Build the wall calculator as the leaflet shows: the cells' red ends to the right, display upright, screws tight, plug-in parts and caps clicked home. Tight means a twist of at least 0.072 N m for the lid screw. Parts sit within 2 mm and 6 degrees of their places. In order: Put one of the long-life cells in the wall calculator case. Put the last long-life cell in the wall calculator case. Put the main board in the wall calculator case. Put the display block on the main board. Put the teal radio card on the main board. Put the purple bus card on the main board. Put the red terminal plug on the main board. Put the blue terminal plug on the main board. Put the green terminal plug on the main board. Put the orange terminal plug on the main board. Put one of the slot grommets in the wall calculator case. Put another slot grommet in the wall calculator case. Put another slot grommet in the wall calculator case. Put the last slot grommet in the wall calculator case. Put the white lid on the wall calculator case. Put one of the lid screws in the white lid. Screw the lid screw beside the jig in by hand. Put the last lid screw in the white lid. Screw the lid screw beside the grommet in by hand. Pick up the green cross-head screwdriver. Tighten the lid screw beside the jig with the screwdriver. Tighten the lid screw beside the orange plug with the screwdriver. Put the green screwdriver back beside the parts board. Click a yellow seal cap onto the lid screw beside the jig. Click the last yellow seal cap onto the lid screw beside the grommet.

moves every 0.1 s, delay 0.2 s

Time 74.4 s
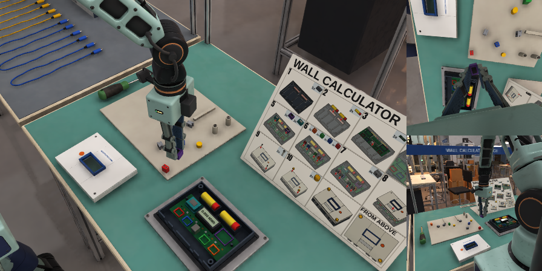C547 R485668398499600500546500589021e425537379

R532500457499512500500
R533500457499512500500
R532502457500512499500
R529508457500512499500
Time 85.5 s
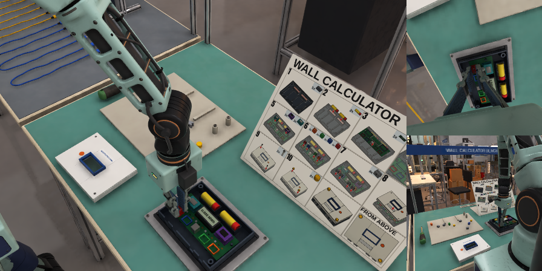C547 R486684370499600501576500565011e437541372

hold
R500503500
R500506500
R500505500
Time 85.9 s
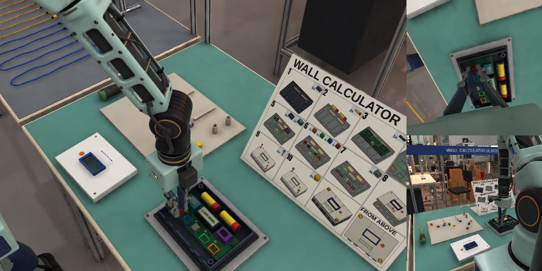C547 R486684370499600500576501565011e437541372

hold
R500502500
R500500500500500500514
R500500500500500500506
hold
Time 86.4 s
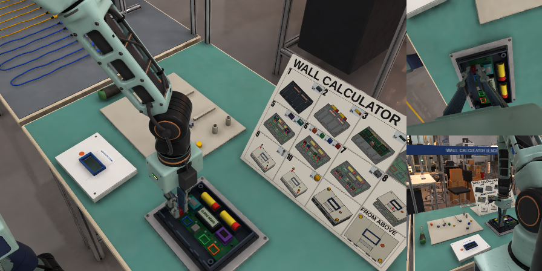C547 R486685370499600500576501565011e438542372

hold
R500499500
R500492500
R500485502500500500506
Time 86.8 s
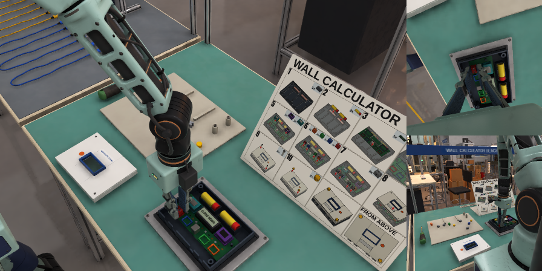C547 R486685370499600500576501565017e438542372

R499480512500496500500
R499480525500491500500
R499486538500487500500
R500493545500484500500
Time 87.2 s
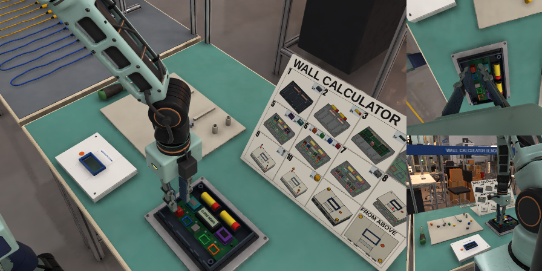C547 R486678374499600501573500568023e434539372

R500498549500483500500
R499500549500484500500
R499501549500485500500
R499500549501485500500e497510521
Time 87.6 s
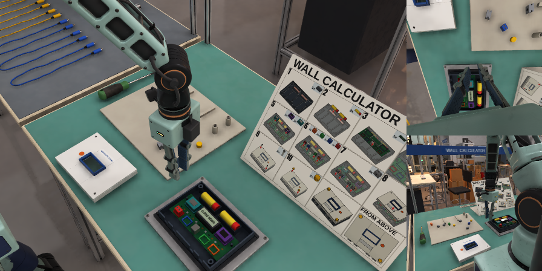C547 R486675393499600500555500583023e430539378

R499500549501484500500e497511520
R499501547500484500500
R499502540500487500500
R499503532501490500500
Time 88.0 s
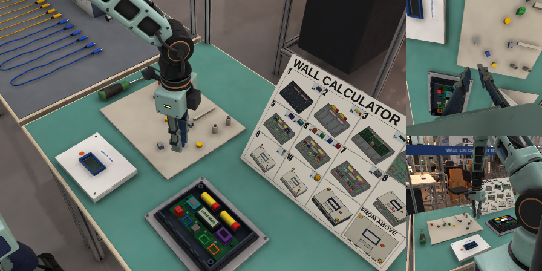C547 R485675414499600500534500594023e428543387

R500505518501494500500
R501507506
R500505502501499499500
hold
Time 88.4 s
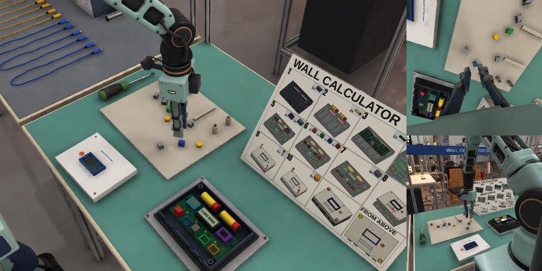C547 R485677425499600500522501598023e429548392

hold
hold
hold
R500507500
R500514500
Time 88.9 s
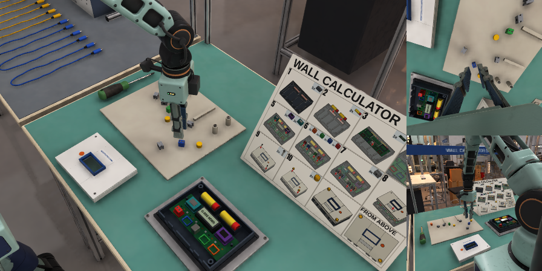C547 R485678426499600500522500598023e429548393

R500521500500499501500
R500523499
R501519499500500500500
R500511500
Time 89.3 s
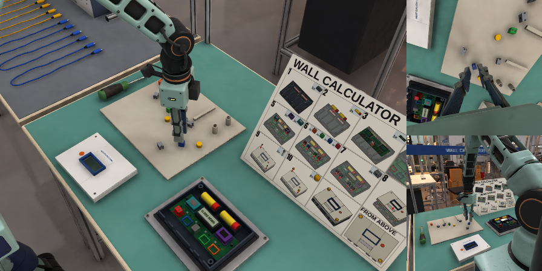C547 R485683426499600500521500598023e432551394

R499505501
hold
R500500500
R500500500500500500477
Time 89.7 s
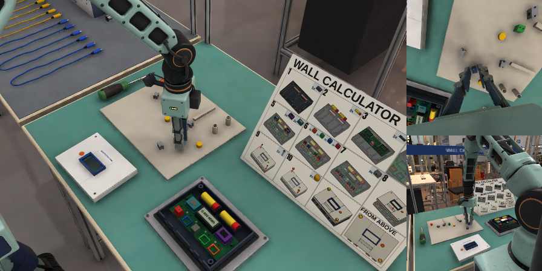C547 R485689426499600500521500598023e434554396

hold
R500500500
hold
hold
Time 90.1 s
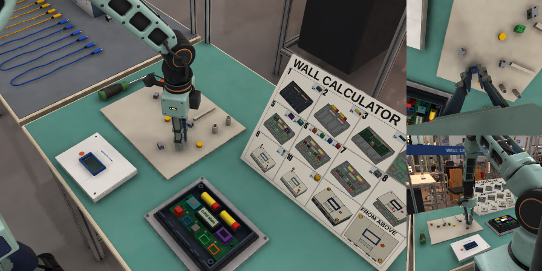C547 R485689426499600500521500598012e434554396

hold
hold
hold
R500494500
R500486499
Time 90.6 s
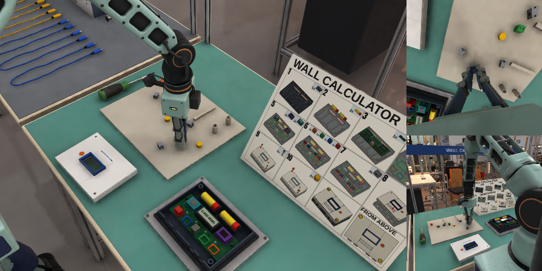C547 R485689426499600500521500598011e434554396

R501475495500504500500
R501469488500508500500
R503471474500511500500
R505479461499514500500
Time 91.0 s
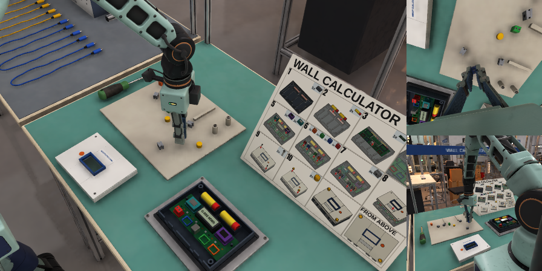C547 R485683425499600501523500597011e432551394

R507489453500515501500
R506496451500514501500
R506500451499514501500
R506500452499515500500
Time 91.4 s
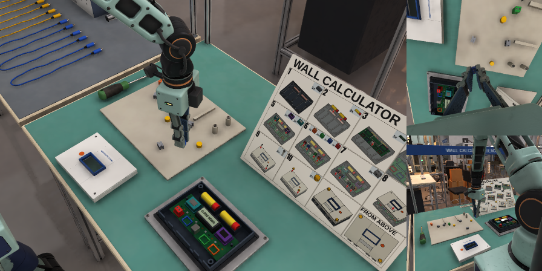C547 R487673410499600501541499591011e429543385

R507500451499515500500
R507501451500514500500
R506503451500514500500
R504507454500513500500
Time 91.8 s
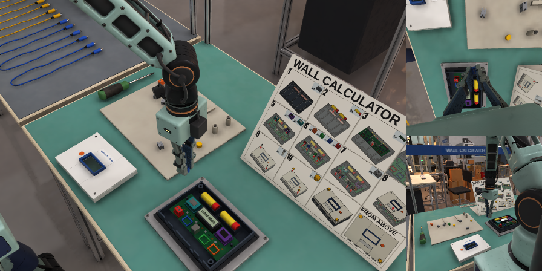C547 R490673389499600501560500580011e431540378

R502512464499510500500
R500516473499507500500
R499514485
R498510492
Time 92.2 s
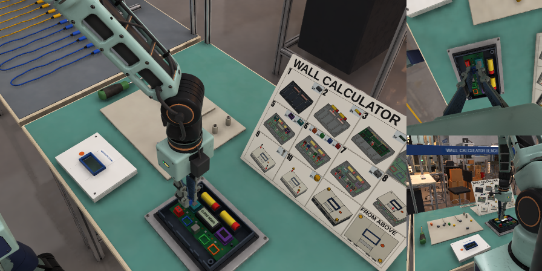C547 R492676369499600501574500567011e435540371

R499505498
hold
hold
hold
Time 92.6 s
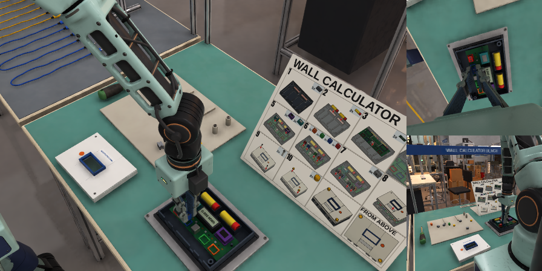C547 R491681365499600501576500565011e438541370

hold
R500503499
R499506498
R499507499
R499507500
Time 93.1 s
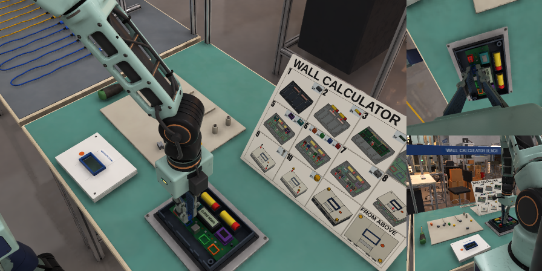C547 R491682365499600501576500565011e439542370

R499507500
R500506499
R501505499
R501505500
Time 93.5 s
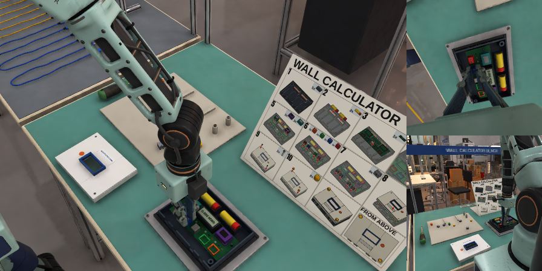C547 R491685365499600501576500565011e440543370

hold
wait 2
R500501500
R500497500
hold
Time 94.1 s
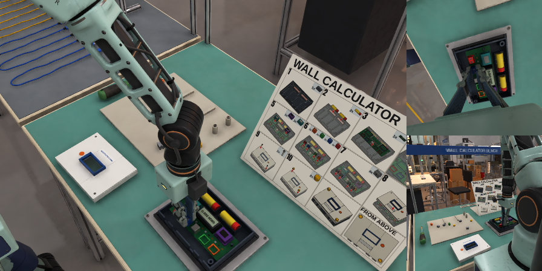C547 R491685365499600501576500565011e441543370

hold
R500499500
hold
hold
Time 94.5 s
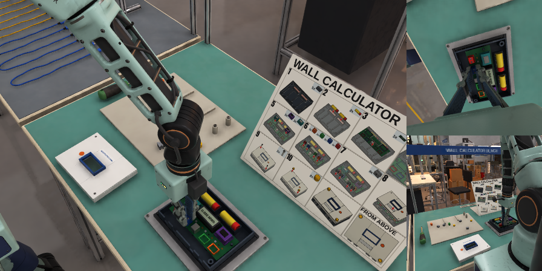C547 R491684365499600501576500565011e440543370

hold
R500503500
R500506500
R501505500
hold
R501502500
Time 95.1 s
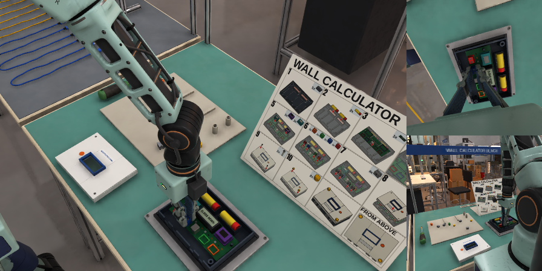C547 R491685365499600501576500565011e441543370

R501500500500500500514
R501500500500500500506
hold
hold
